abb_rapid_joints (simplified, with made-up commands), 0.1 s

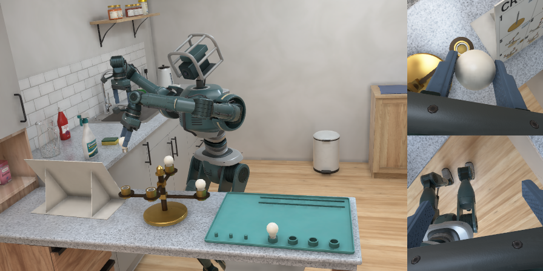R joints 154 56 -115 109 -48 107 -128, 330 -262 437, 0 0 -100, 0 -100 0, 110. L joints 111 22 -91 89 -91 80 52, 540 27 339, 42 -14 -90, -29 -96 1, 44. Torso joints 429. Base. Camera 1453 1556 920, -64 -70 -32, -72 69 -9
T_ROB_R: MoveAbsJ [153.5,55.5,-115.1,108.7,-48.5,106.9,-128.4], v10, fine, tool0;
T_ROB_R: g_MoveTo 110.0;
T_ROB_L: MoveAbsJ [110.8,21.8,-91.0,89.4,-91.1,79.9,52.4], v10, fine, tool0;
T_ROB_L: g_MoveTo 43.5;
Set_torso [429.5];
Set_base [0.0,0.0,0.0];

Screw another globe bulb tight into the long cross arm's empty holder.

T_ROB_R: MoveAbsJ [153.5,55.4,-115.1,108.6,-48.5,106.9,-128.4], v10, fine, tool0;
T_ROB_L: MoveAbsJ [109.0,22.4,-92.1,91.2,-93.0,78.2,53.6], v80, fine, tool0;
T_ROB_L: g_MoveTo 39.6;
Set_base [0.1,-0.1,0.0];
